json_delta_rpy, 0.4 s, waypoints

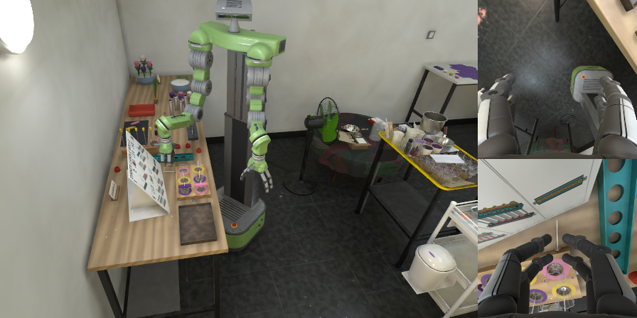R 487 -105 67, 0 0 -100, -84 -54 0, 15, tips 18 -16 147, 18 16 147, -18 15 146, -18 -15 146. L 397 429 143, 0 0 -100, 0 -100 0, 126, tips 18 74 147, 18 -74 147, -18 -74 147, -18 74 147. Base. Camera 1407 1015 1122, -67 -46 -58, -59 81 4

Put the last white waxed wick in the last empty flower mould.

{"right": {"position": {"x": -0.1, "y": -0.7, "z": -52.4}, "rotation": {"roll": -0.8, "pitch": -0.7, "yaw": 0.0}, "thumb": {"thumb_x": 0.0, "thumb_y": -0.4, "thumb_z": -0.1}, "index": {"index_x": 0.0, "index_y": -0.6, "index_z": 0.0}, "middle": {"middle_x": 0.0, "middle_y": -0.5, "middle_z": 0.0}, "ring": {"ring_x": 0.0, "ring_y": 0.5, "ring_z": 0.0}}, "left": {"position": {"x": 0.0, "y": 0.1, "z": 0.0}}, "base": {"forward": 0.1, "left": 0.2, "turn_left": 0.0}}
